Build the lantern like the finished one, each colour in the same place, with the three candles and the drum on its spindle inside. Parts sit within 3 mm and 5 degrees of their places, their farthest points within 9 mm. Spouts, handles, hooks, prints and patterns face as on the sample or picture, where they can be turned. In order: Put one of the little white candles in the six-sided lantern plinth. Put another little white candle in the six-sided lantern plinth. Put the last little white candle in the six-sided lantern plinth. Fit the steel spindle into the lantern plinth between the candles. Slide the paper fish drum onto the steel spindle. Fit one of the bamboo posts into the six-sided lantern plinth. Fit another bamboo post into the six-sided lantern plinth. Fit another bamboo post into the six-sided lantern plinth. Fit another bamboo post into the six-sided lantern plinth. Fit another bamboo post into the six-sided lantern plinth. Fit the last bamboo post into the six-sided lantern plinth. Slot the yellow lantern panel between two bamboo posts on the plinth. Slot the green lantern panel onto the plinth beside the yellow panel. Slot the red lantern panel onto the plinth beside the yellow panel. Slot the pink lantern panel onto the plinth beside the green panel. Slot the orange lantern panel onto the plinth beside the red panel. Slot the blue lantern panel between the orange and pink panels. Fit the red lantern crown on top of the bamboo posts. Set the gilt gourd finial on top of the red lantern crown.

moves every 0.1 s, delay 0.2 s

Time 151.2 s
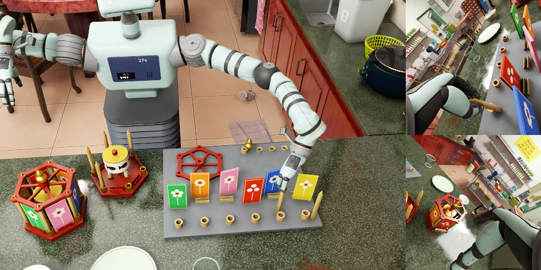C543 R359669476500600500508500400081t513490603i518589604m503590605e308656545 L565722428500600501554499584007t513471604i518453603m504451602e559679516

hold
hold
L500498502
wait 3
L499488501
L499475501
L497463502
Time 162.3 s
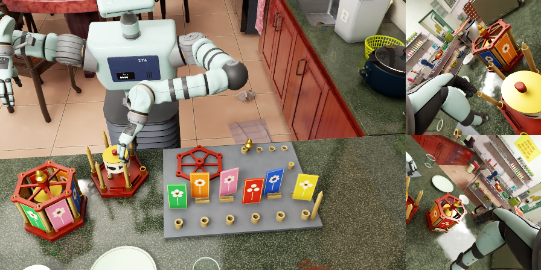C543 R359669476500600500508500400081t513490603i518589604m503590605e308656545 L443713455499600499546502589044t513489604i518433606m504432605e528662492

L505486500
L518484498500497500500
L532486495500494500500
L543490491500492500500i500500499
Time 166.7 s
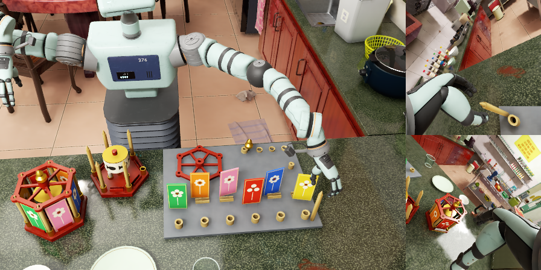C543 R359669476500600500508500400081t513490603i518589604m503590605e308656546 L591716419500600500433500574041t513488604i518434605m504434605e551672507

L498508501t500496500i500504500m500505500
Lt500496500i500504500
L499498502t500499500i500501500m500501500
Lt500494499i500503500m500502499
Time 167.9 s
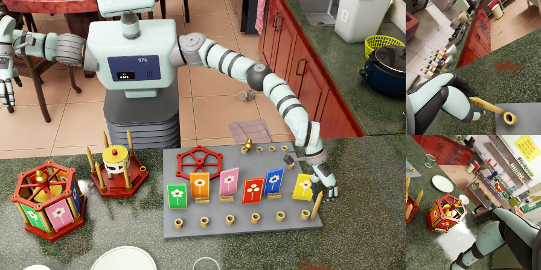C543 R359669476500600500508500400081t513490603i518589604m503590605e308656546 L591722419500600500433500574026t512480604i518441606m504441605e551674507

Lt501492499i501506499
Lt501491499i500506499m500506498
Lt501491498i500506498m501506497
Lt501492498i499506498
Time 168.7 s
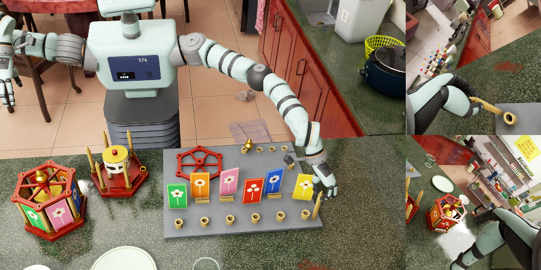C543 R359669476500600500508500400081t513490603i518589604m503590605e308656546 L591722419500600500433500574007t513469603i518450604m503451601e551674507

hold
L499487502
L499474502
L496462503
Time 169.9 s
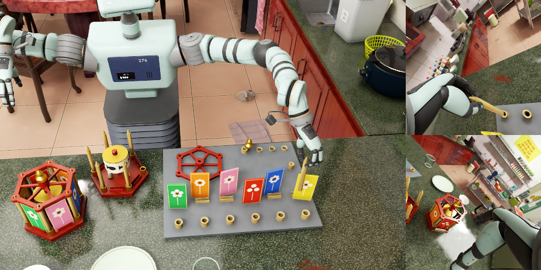C543 R359669476500600500508500400081t513490603i518589604m503590605e308656545 L568688427500600499440501580006t513469604i519450604m503451601e558657519

L451492517500507502500
L450494517500508502500
L450497518501508501500
L449499518501508501500e498492502
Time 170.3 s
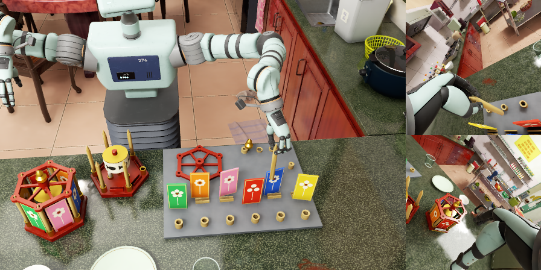C543 R359669476500600500508500400081t513490603i518589604m503590605e308656545 L549685434499600499448500585006t513469604i519450604m503451601e560653525

L449500518500508502500
L450500518500508502500
L450500517501508502500
L450500517501508502500
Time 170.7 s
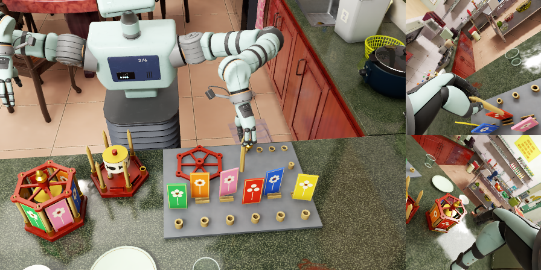C543 R359669476500600500508500400081t513490603i518589604m503590605e308656545 L524685443498600499459500591006t513469604i519450604m503451601e559651526

L450501517501508501500
L450501518500508501500
L450500518500508501500
L450500518500508501500
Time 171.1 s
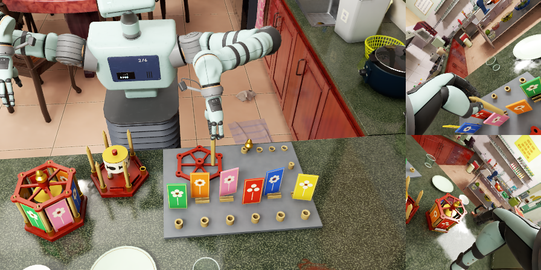C543 R359669476500600500508500400081t513490603i518589604m503590605e308656545 L505686449497600500469500595006t513469604i519450604m503451601e555648521

L451502518501508502500
L452504517501508502500
L452506517500507501500
L453509517500507501500
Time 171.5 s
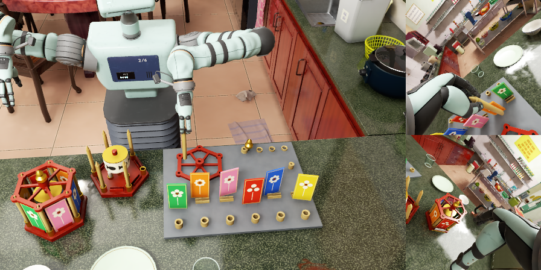C543 R359669476500600500508500400081t513490603i518589604m503590605e308656545 L483687457496600500481499598006t513469604i519450604m503451601e548645513

L453512517500507501500
L455517517500506501500
L459523515500505501500
L465530513500504501500
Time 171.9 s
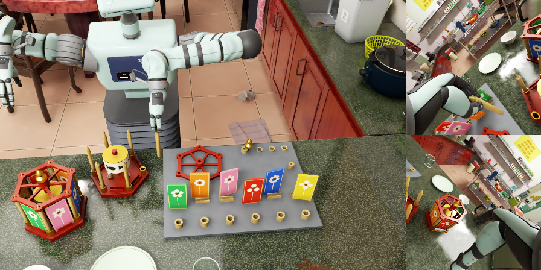C543 R359669476500600500507500400081t513490603i518589604m503590605e308656545 L459695465496600501492499600006t513469604i519450604m503451601e535643503

L473536511500503501500
L485535507500502501500
L494528504
L499515502
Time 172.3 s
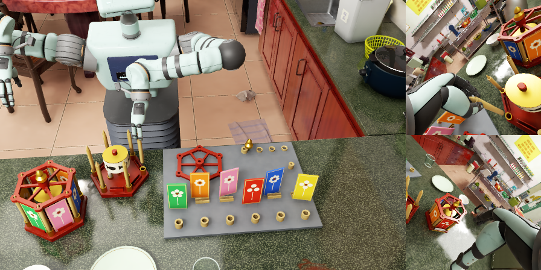C543 R359669476500600500508500400081t513490603i518589604m503590605e308656545 L449709468495600501495499600006t513469604i519450604m503451601e524648494

hold
hold
hold
hold
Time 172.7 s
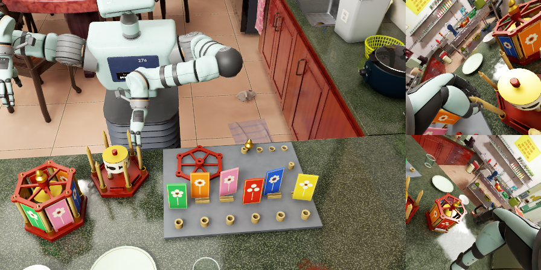C543 R359669476500600500508500400081t513490603i518589604m503590605e308656545 L448713469495600501496499600006t513469604i519450604m503451601e523651493

hold
L502499501
L503499501
hold
L501498501
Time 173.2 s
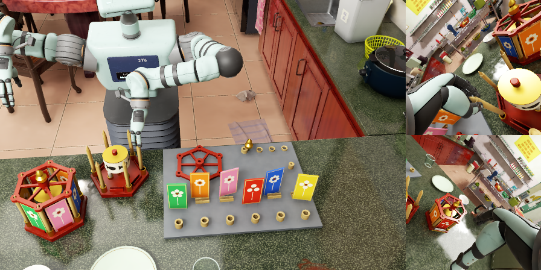C543 R359669476500600500508500400081t513490603i518589604m503590605e308656545 L449713468495600501496499600006t513469604i519450604m503451601e523651493

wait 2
L501501502501500500500
L502502503501500499500
L502501502
hold
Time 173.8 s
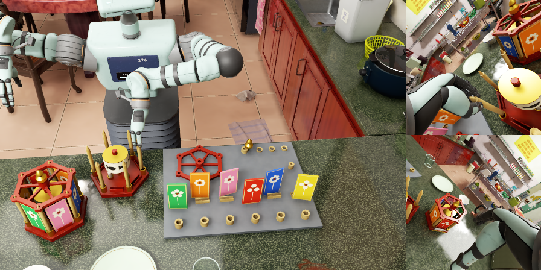C543 R359669476500600500508500400081t513490603i518589604m503590605e308656545 L449714469495600502496498600006t513469604i519450604m503451601e523651493

L501500501
L501501501
L501502501
L501502501
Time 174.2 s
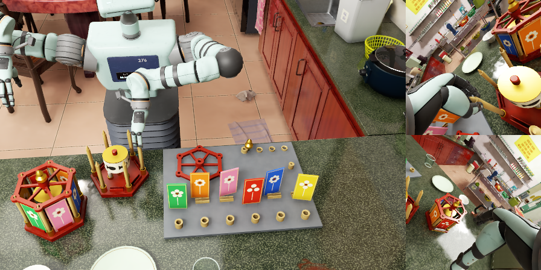C543 R359669476500600500508500400081t513490603i518589604m503590605e308656545 L449714469496600502496498600006t513469604i519450604m503451601e523652493

hold
hold
Lt500493498i499504499m500503499
Lt500498499i500501499m500501499
Lt500501500i500499500m500499500
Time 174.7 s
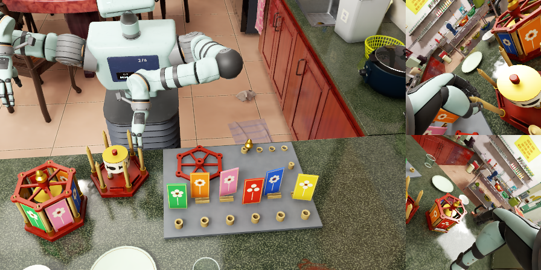C543 R359669476500600500508500400081t513490603i518589604m503590605e308656545 L449715469496600502496498600008t513471604i519449604m503451601e523652492

Lt500501500i500499500
Lt500502500i500498500m500498500
Lt500502500i500497500m500497500
Lt500508500i500494500m500493501
Lt500514501i500488501m500486503
Lt500515501i499488501m500485504
Li499491501
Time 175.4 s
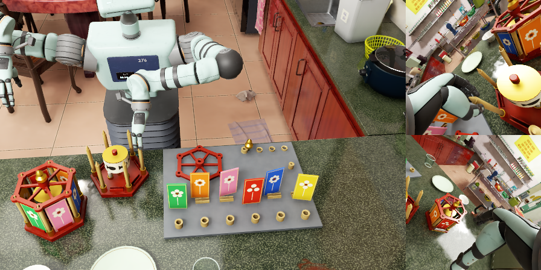C543 R359669476500600500508500400081t513490603i518589604m503590605e308656545 L449715469496600502496498600022t513478604i519442605m503443602e523652492

Lt500506500i499495500m500495501
hold
hold
hold
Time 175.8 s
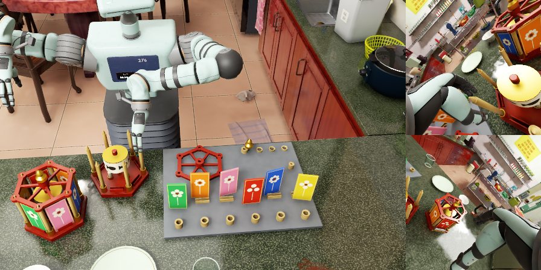C543 R359669476500600500508500400081t513490603i518589604m503590605e308656545 L449715469496600502496498600043t513488605i518433605m503433605e523652492

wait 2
L501497501
L501490501
L501482502
L500473502
L500467502
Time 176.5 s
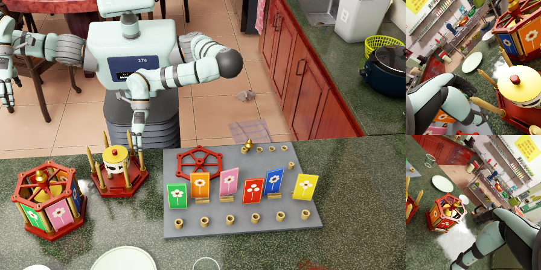C543 R359669476500600500508500400081t513490603i518589604m503590605e308656545 L449711469496600502496498600044t513489605i518432605m503433605e523650494

L501471506500500499500
L502480510499500498500
L503493514499500498500
L503506515499500498500
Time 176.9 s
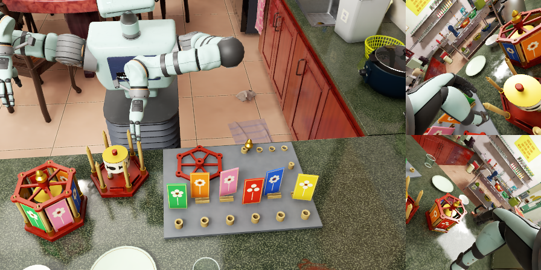C543 R359669476500600500508500400081t513490603i518589604m503590605e308656545 L449700471497600501496499600044t513489605i518432605m503433605e523642497

L502514511
L501515506500500499500
L501509503
hold
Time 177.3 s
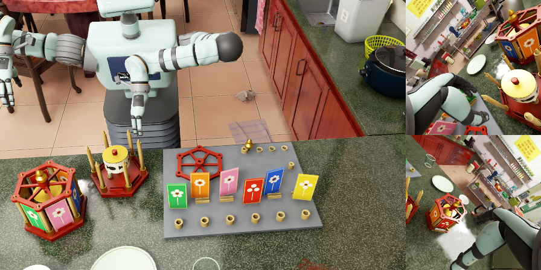C543 R359669476500600500508500400081t513490603i518589604m503590605e308656545 L450704475499600500496500600044t513489605i518432605m503433605e522642497

L501499501
hold
L501499501
L501503501
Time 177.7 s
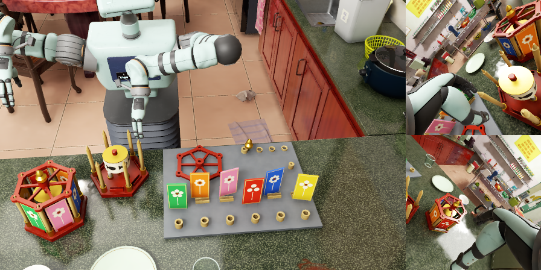C543 R359669476500600500508500400081t513490603i518589604m503590605e308656545 L450706475500600500496500600044t513489605i518432605m503433605e522642496

L501507501
L501508501
L500509502
L501510502500500499500
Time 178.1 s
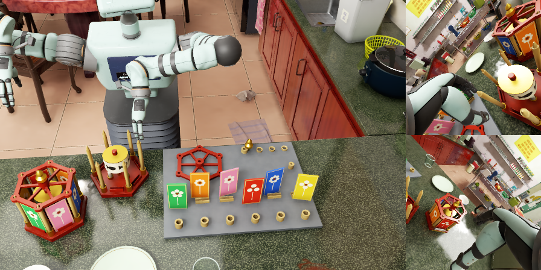C543 R359669476500600500508500400081t513490603i518589604m503590605e308656545 L450708475499600500495500600043t513489605i518433605m503433605e521644496

L501511501
L501511501
L501511501
hold
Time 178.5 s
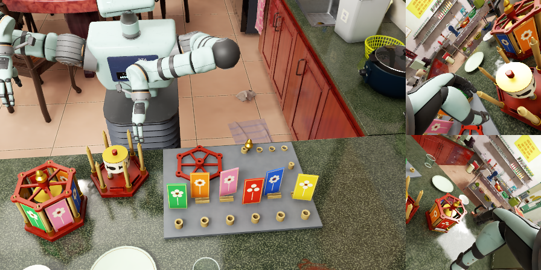C543 R359669476500600500508500400081t513490603i518589604m503590605e308656545 L450712475500600499496501600043t513489605i518433605m503433605e520646494

L502504502
Li500499501
hold
L501503501
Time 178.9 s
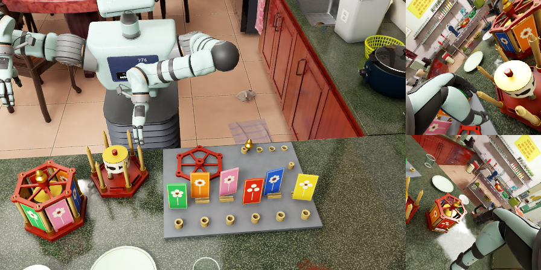C543 R359669476500600500508500400081t513490603i518589604m503590605e308656545 L450713475500600499496501600043t513489605i518433605m503433605e520646494

L501500501501500500500
L501497501500500500500
L502492501
L505489501
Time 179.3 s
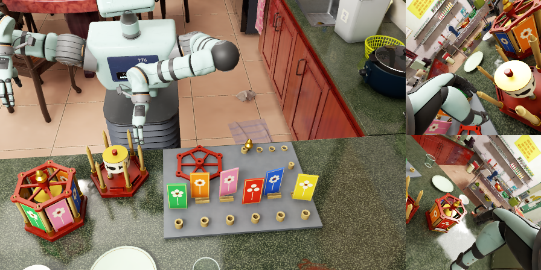C543 R359669476500600500508500400081t513490603i518589604m503590605e308656545 L450713475500600498496502600044t513489605i518432606m503433605e520646494

L517490498500501500500
L531492494
L542495491500501500500
L549497489500502500500
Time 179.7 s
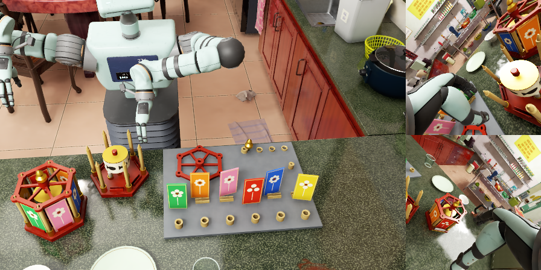C543 R359669476500600500508500400081t513490603i518589604m503590605e308656545 L457709473500600498496502600044t513489605i518432606m503433605e529646498

L551498488
L551498488500502500500
L551499488
L551500489500502499500
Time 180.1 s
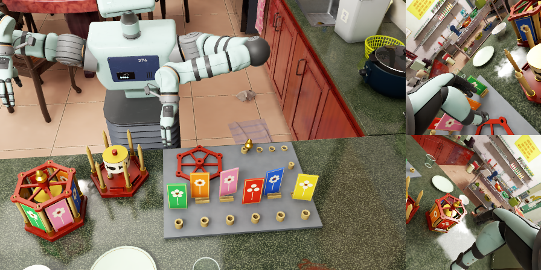C543 R359669476500600500508500400081t513490603i518589604m503590605e308656545 L479709468499600499500501600044t513489605i518432606m503433605e550652512

L551500489500502499500
L550499488500502500500
L550500488500502500500
L550500488500502499500
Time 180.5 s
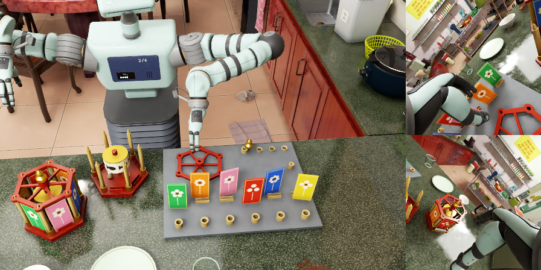C543 R359669476500600500508500400081t513490603i518589604m503590605e308656545 L502709462499600499502501600044t513489605i518432606m503433605e563656530

L550500488500502499500
L551500488500502499500
L551500488500502499500
L550500489499503500500
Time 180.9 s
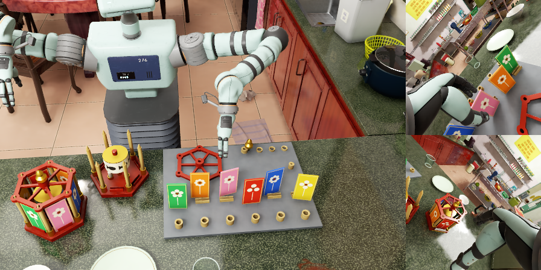C543 R359669476500600500508500400081t513490603i518589604m503590605e308656545 L527710455500600500506500600044t513489605i518432606m503433605e567657541

L549500489499503500500
L550500488500502499500
L550501488500502499500
L550502488500502499500
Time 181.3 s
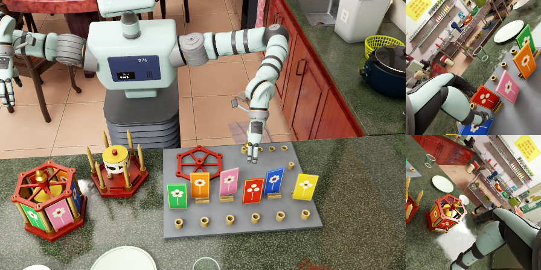C543 R359669476500600500508500400081t513490603i518589604m503590605e308656545 L550711449499600500510500600044t513489605i518432606m503433605e568658544

L550503489500502499500
L549503489e497505485
L549505489500502499500
L546506489
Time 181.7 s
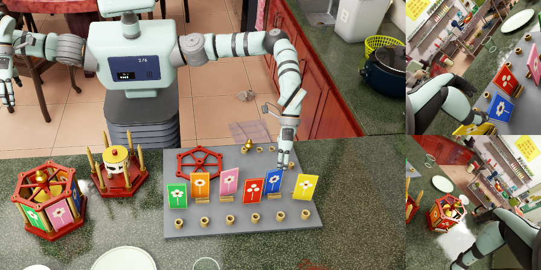C543 R359669476500600500508500400081t513490603i518589604m503590605e308656545 L572713443499600500512500599044t513489605i518432606m503433605e568661540

L536510491
L525512494500501499500
L512507497
hold
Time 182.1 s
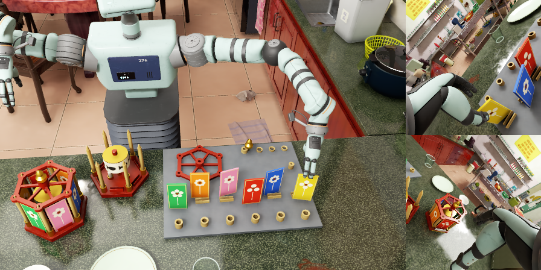C543 R359669476500600500508500400081t513490603i518589604m503590605e308656545 L587718439499600500514500599044t513489605i518432606m503433605e566667530

hold
L499498502
L499500501t500497500i500503500m500502501
L499506501t500491500i500508500m500508501
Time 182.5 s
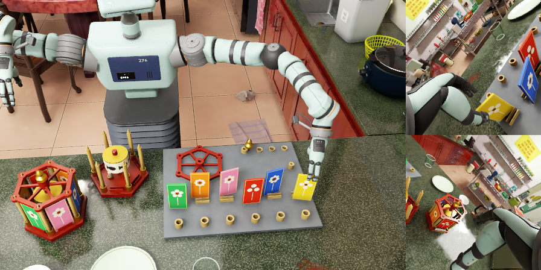C543 R359669476500600500508500400081t513490603i518589604m503590605e308656545 L587718439500600500514500599044t513489605i518432606m503433605e566668529

L498512502499500499500t500488500i500513499m500512500
L498513502t500498500i500503500m500501500
L499510502t500496499i500504499m500501499
L499505501t500497500i500504500m500504500
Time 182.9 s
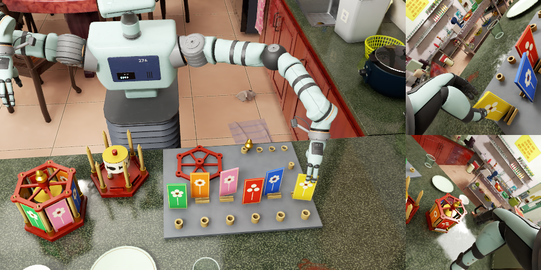C543 R359669476500600500508500400081t513490603i518589604m503590605e308656545 L587723440501600499514501599026t513480605i518442605m503441605e566669530

L499500501m500505500
Lt500497500m500505500
Lt500497499i500502499m500501499
Lt500496499i500503499m500501499
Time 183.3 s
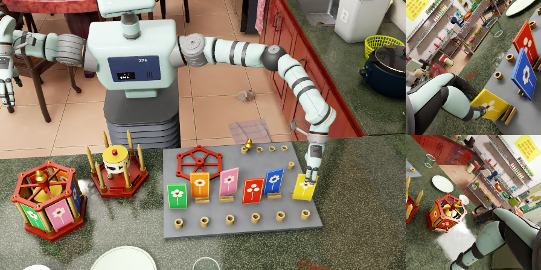C543 R359669476500600500508500400081t513490603i518589604m503590605e308656545 L587724440500600499514501599019t513476604i518446605m503445605e566670530

Lt500501500i500501500m501500500
L499498501t500499500i500502500m500501500
L498498501t500499500i500501500
hold
Lt499501501i500498501m500500501
hold
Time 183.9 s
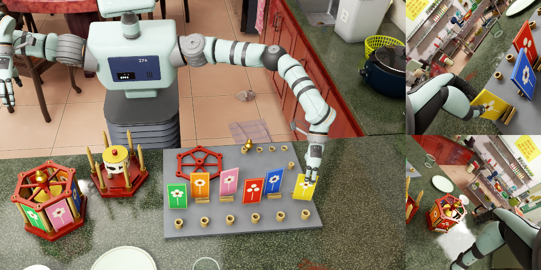C543 R359669476500600500508500400081t513490603i518589604m503590605e308656545 L586724440500600499514501599016t513475604i518447605m503445605e566670530

Li500498500
Lt500497500i500503499m500503499
Lt500495499
Lt500495499
Lt501495499i500503499m500503499
Lt501495499i500503499
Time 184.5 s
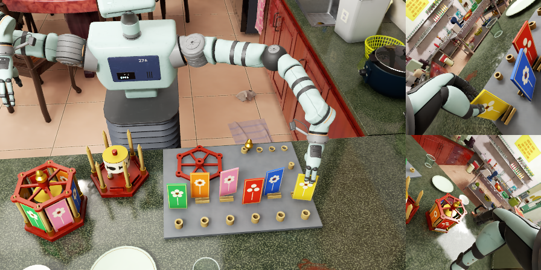C543 R359669476500600500508500400081t513490603i518589604m503590605e308656545 L586724440500600499514501599011t513472604i518449605m503448605e566670530

Lt501495499m500503499
Lt501495499i500503499m500503499
Lt501495499
Lt500495498i500503499m500503499
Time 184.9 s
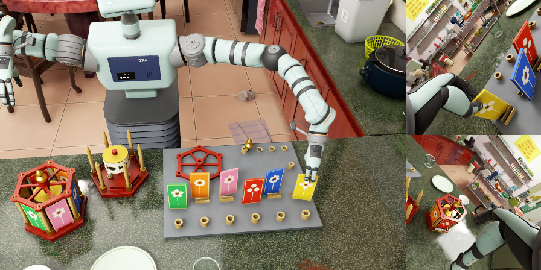C543 R359669476500600500508500400081t513490603i518589604m503590605e308656545 L586724440500600499514501599003t514467603i518452604m503451604e566670530

hold
hold
L499487501
L499473501
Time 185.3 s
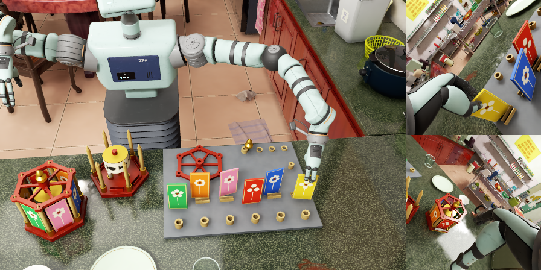C543 R359669476500600500508500400081t513490603i518589604m503590605e308656545 L586724440500600499514501599002t514466603i518452604m503452603e566670530

L497460502
L495451502
L491448503500502500500
L485449504500504500500
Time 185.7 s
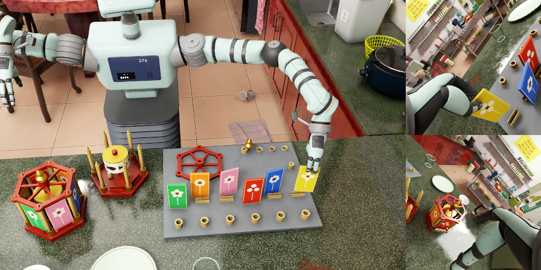C543 R359669476500600500508500400081t513490603i518589604m503590605e308656545 L586709440501600499514501599002t514466603i518452604m503452603e566664532

L476454506501506500500e496482503
L466460507500508500500
L457471509500510501500
L452483511500512501500
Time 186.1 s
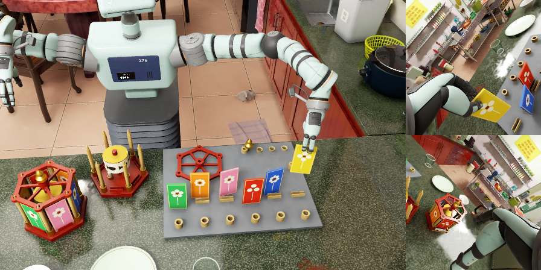C543 R359669476500600500507500400081t513490603i518589604m503590605e308656545 L575689442501600499523501597002t514466603i518452604m503452603e565657534

L449491511500515500500
L448495511500516501500
L447497511501516501500
L446497511501517501500
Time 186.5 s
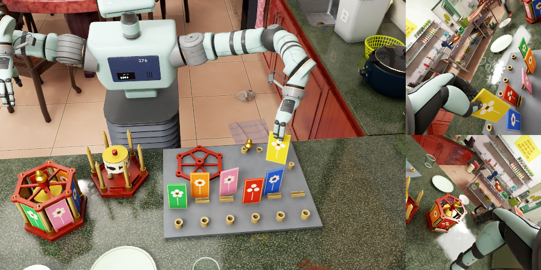C543 R359669476500600500508500400081t513490603i518589604m503590605e308656545 L553684447501600499543501590002t514466603i518452604m503452603e566655539

L447497512500517501500
L447497512500518501500e497497493
L447497511500518501500e495496488
L447498511501518501500
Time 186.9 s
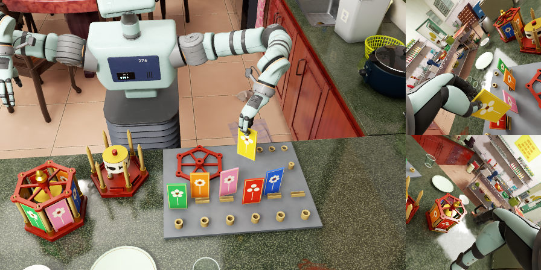C543 R359669476500600500508500400081t513490603i518589604m503590605e308656545 L530683452501600499565500576002t514466603i518452604m503452603e565654537

L447498511501519501500
L447497511500519501500
L448497511500519501500
L448497512500519501500
